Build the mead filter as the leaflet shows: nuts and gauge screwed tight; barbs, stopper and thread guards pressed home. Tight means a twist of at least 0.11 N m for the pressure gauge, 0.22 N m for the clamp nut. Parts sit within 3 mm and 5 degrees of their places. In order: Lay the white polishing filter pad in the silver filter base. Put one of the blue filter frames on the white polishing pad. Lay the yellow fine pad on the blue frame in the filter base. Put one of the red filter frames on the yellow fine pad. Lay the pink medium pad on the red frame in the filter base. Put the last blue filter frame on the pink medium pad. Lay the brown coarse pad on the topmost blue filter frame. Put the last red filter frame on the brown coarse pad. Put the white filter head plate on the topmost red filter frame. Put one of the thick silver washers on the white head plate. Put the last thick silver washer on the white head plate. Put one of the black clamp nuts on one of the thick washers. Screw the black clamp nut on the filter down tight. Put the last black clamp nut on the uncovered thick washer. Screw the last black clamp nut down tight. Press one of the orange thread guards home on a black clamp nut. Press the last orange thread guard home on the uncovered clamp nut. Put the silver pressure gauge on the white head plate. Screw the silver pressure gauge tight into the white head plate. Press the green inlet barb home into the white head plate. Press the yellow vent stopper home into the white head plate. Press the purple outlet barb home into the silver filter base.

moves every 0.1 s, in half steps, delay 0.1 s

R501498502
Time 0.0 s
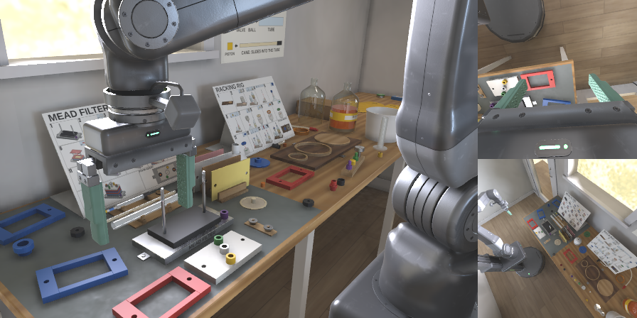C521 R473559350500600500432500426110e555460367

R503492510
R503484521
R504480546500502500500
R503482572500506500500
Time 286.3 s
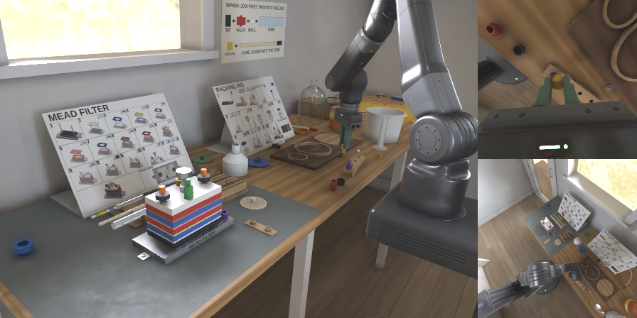C521 R590603557501600500473500596019e600467503

R404462424498470501500
R404464424498466501500
R403466425498464501500
R401470426498464501500
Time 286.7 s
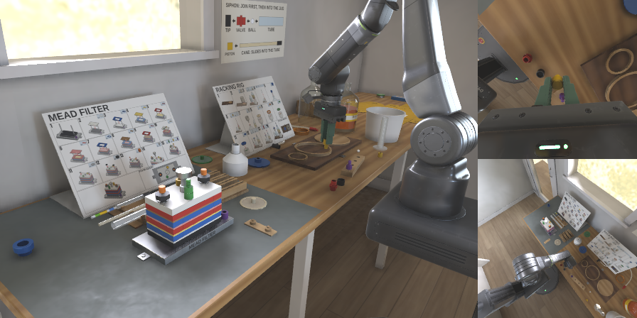C521 R570595541501600500453500588019e596463489

R400474424498464501500
R402474423499462503500
R400474424499462503500
R400476424498464501500
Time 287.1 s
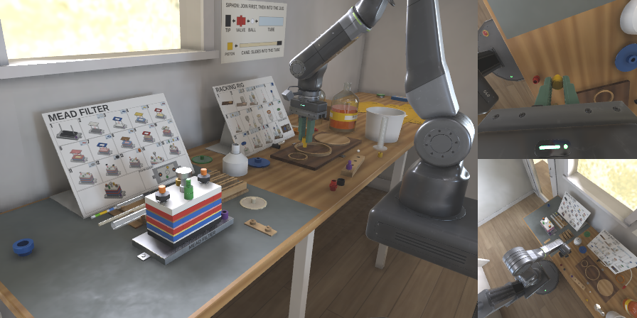C521 R549589525500600500431500572019e593462480

R399480423500464500500
R399482423500464500500
R400482424498462501500
R398482425498462501500
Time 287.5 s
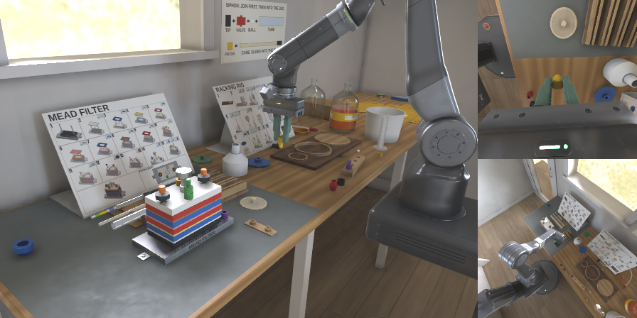C521 R528584509501600501415501552019e585464473

R398484425498464501500
R399486423498464501500
R400486424498464501500
R402488423499466503500
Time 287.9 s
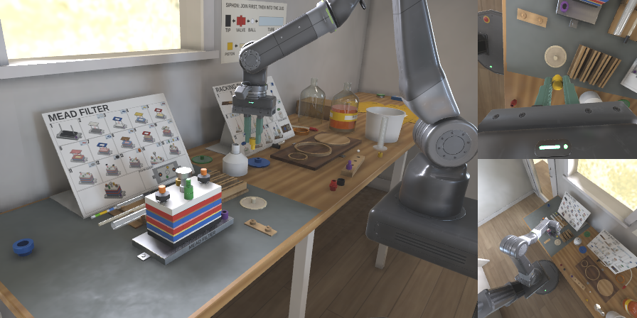C521 R506581493501600500404501527019e575468467

R402492423499468503500
R402494423498474501500
R401496426500478500500
R404502427500484500500
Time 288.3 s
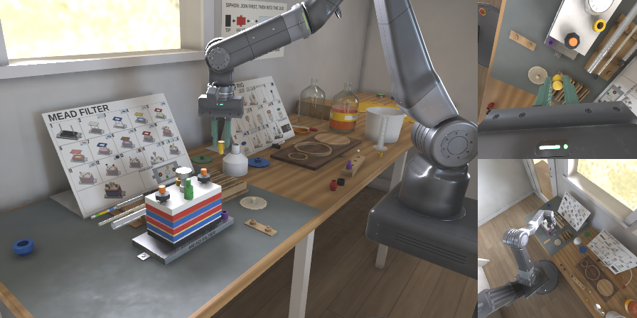C521 R485580477501600500400501506019e561476460

R410508430498488501500
R430524444
R453536463499496503500
R478538483
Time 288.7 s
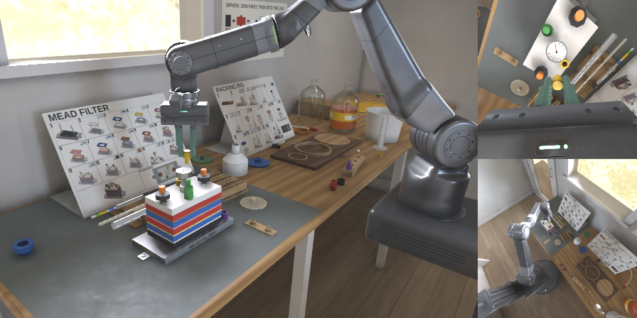C521 R466585462501600500400501498019e549487455

R494530494
R503518501
hold
R503498501
